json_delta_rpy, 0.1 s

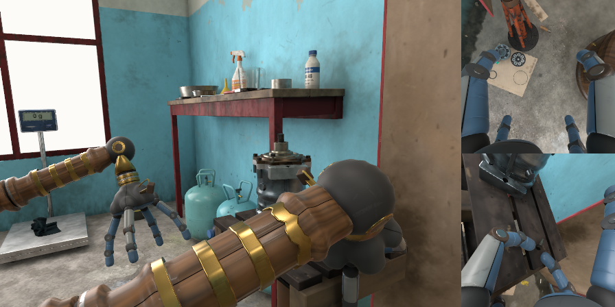R 834 -175 557, 63 52 -58, 63 -78 0, 22, tips 0 -21 163, 146 0 157, 0 21 163, -146 0 158. L 539 245 451, 13 -38 -91, -48 -83 28, 195, tips 0 110 179, 110 0 179, 0 -110 179, -110 0 179. Camera 393 -535 820, 46 88 -15, 88 -47 -3

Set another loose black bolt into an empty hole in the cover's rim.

{"right": {"position": {"x": -0.2, "y": -0.5, "z": -1.7}}}
